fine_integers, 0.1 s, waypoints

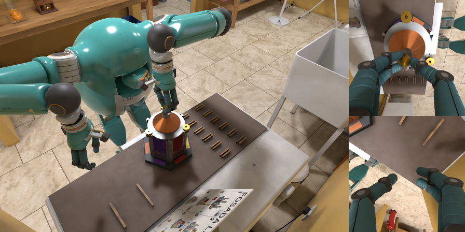R 413 -316 203, 0 0 -100, 64 -77 0, 34, tips 0 -26 146, 12 25 146, -12 25 147. L 427 -45 253, 5 -1 -100, -99 10 -5, 10, tips 0 12 145, 12 -15 146, -12 -15 146. Base. Camera 847 -362 777, -51 44 -74, 65 76 0
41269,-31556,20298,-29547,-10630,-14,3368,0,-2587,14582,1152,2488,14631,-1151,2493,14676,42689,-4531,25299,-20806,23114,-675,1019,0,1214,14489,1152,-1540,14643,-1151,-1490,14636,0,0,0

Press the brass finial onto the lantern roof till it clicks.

41262,-31540,20308,-29549,-10633,-14,3414,0,-2584,14588,1151,2409,14637,-1152,2546,14670,42664,-4555,25111,-20829,23116,-608,0,0,-1594,12884,1152,1053,13443,-1152,975,13468,-15,-28,1
